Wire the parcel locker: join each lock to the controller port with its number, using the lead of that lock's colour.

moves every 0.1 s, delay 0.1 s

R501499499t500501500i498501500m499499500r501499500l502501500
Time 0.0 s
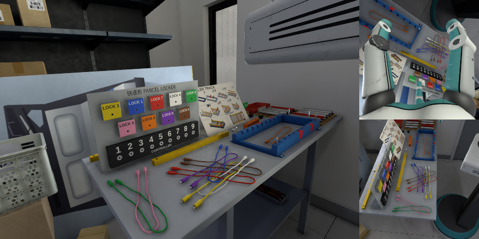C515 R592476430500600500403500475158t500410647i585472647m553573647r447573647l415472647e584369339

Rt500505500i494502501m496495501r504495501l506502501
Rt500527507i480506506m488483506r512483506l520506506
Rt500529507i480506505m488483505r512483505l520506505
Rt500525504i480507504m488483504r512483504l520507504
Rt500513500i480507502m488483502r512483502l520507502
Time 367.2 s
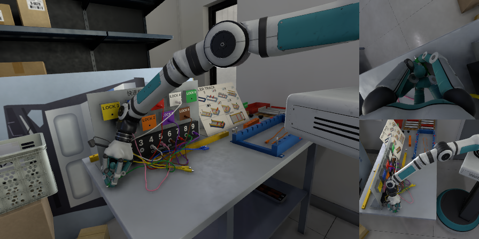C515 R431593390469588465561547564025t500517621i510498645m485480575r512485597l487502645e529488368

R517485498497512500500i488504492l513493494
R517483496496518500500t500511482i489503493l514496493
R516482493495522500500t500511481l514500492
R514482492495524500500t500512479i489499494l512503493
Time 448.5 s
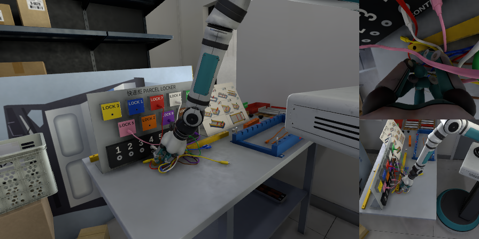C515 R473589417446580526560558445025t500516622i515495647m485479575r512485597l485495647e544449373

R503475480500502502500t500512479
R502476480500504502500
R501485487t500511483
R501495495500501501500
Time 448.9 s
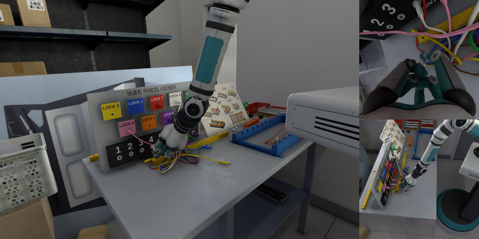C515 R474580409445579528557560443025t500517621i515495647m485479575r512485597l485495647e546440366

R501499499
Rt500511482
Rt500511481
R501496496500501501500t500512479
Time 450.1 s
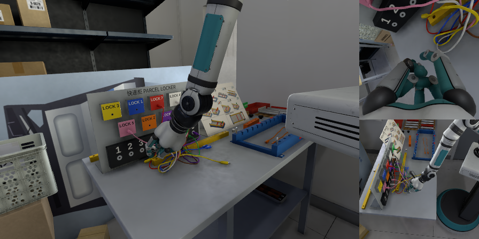C515 R472571390445576536545563436025t500516621i515495647m485479575r512485597l485495647e545431352

R499496477t500511483
R499497485
hold
R501499499t500511482
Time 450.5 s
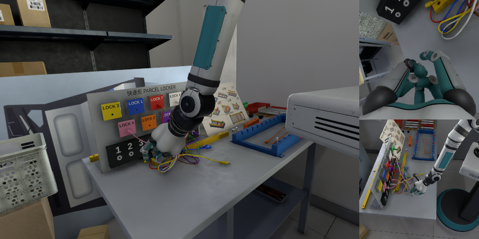C515 R471570382445575536544563436025t500517622i515495647m485479575r512485597l485495647e545429346

Rt500511481
Rt500512479
hold
R501498501499503501500t500511483
R502494507496510503500
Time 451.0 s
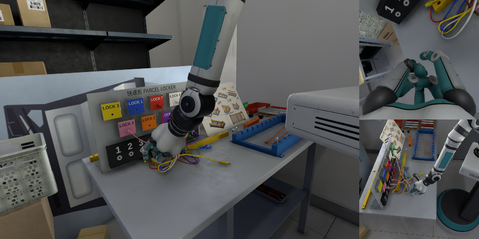C515 R471570382445575537542563435025t500517621i515495647m485479575r512485597l485495647e545429346

R504491513493517507500
R506492515490521511500t500511482
R506493514488522513500t500511481
R505494514487522514500t500512479
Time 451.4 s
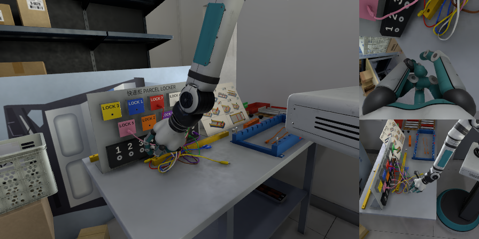C515 R473567388446573541517557420025t500516623i515495647m485479575r512485597l485495647e546428347

R504495514487522514500
R504495513487522514500t500511483
R503495513488522515500
R503496513488522515500
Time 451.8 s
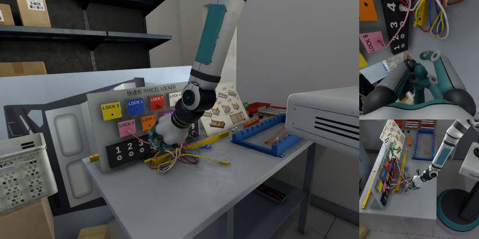C515 R474565394445571544477538411025t500517622i515495647m485479575r512485597l485495647e548428349

R503497513487522515500t500511482
R503497514487521515500t500511481
R503497514487521516500t500512479
R503497514487521516500
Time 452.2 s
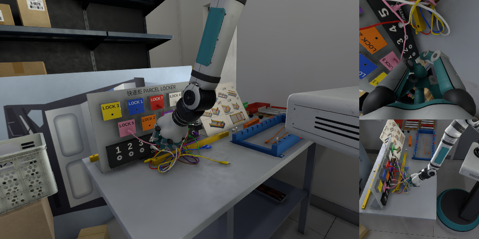C515 R474564401445568548443511419025t500516621i515495647m485479575r512485597l485495647e548428352

R502498515487521516500t500511483
R502499518488521516500
R502499519489519515500
R502500519492513511500t500511482
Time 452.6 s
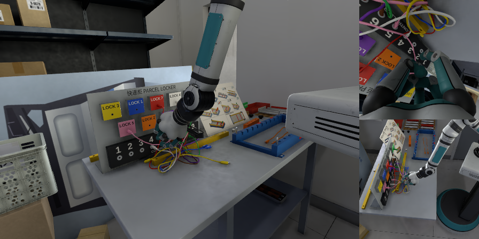C515 R474563408445565552421480442025t500517622i515495647m485479575r512485597l485495647e548430355

R502500516496508506500t500511481
R502500508498504503500t500512479
R501499502
Rt500511483
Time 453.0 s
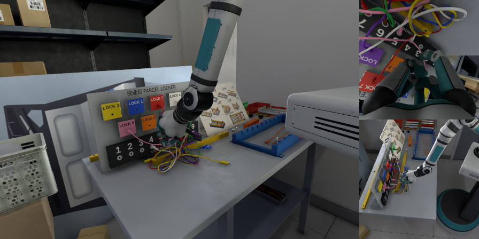C515 R474564414446564554417470453025t500517621i515495647m485479575r512485597l485495647e548432358

hold
Ri508498500l492497500
Rt500511482
Rt500511481l493498500
Rt500512479i503499500
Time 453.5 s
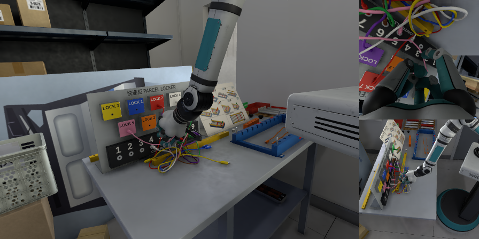C515 R474564414446564554417470452025t500516623i521493647m485479575r512485597l479493646e548432358

hold
Rt500511483
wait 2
Rt500511482
Rt500511481
Rt500512479
hold
Rt500511483
R500501501
R494507506
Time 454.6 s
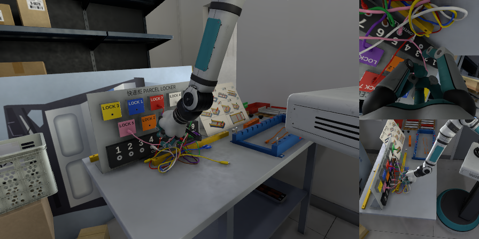C515 R474564414445564554417470452025t500517622i523493647m485479575r512485597l477493647e548432358

R488514511t500511482
R485518514t500511481
R485518515t500512479
R487516513
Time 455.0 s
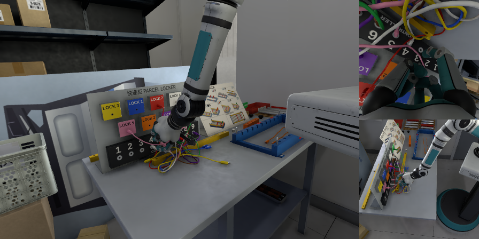C515 R467572420446564554417470452025t500517621i523493647m485479575r512485597l477493647e542441363

R491512510t500511483
R496505505
hold
Rt500511482
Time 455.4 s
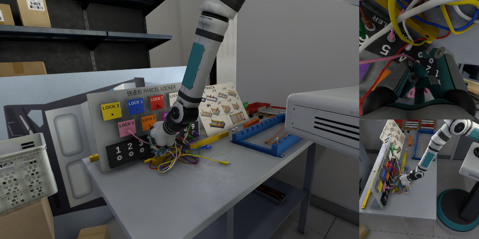C515 R464575423446564554417470452025t500517622i523493647m485479575r512485597l477493647e540445364

Rt500511481
Rt500512479i492502500l508503500
Ri490503499l510503499
Rt500511483i489503498l510503498
Ri487504495l512504495
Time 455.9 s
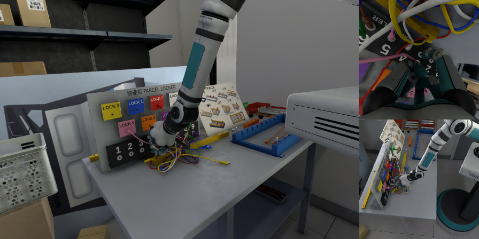C515 R464575423446564554417470452025t500517621i518494647m485479575r512485597l482494647e540445364

Ri487504494l513504494
Rt500511482i487504494l512504495
Rt500511481i490503495l510503495
Rt500512480i492502496
